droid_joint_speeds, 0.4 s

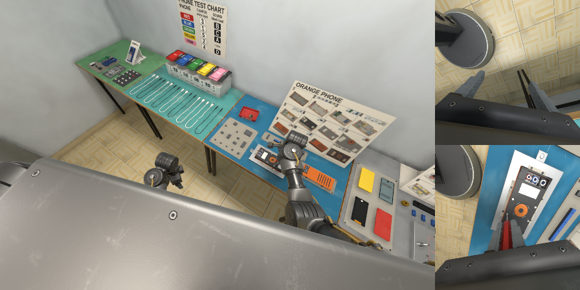R joints 20 -1 -13 76 30 -97 61, 533 -218 99, 0 0 -100, 98 22 0, 16. L joints -14 -7 17 110 -25 -96 -46, 309 287 63, 0 0 -100, 80 60 0, 94. Torso joints 946. Base. Camera 116 17 842, 50 13 -86, 26 -97 0

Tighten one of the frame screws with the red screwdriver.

[-0.04, -0.02, 0.25, 0.05, -0.93, 0.00, -1.36, 1.00, 0.00, 0.00, 0.00, 0.00, 0.00, 0.00, 0.00, 0.14, 0.000, 0.000, 0.000, 0.000]
